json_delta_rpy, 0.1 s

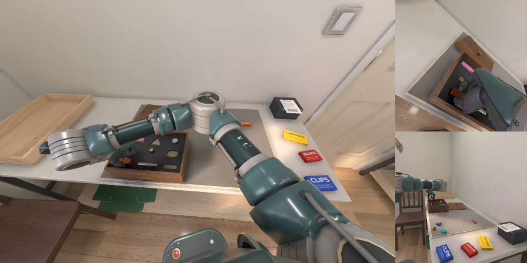R 432 184 80, -9 2 -100, 94 -32 -9, 8, tips 16 30 124, 15 61 125, 7 45 62, -10 43 56, -22 42 51. Base. Head -14 49. Camera 129 -20 524, 63 -16 -76, -25 -97 0

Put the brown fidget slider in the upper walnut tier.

{"arm": {"position": {"x": 0.2, "y": -0.3, "z": -1.3}, "grip": 0.00, "thumb": {"thumb_x": -1.1, "thumb_y": -6.4, "thumb_z": 2.0}, "index": {"index_x": -0.7, "index_y": 6.1, "index_z": 2.3}}}
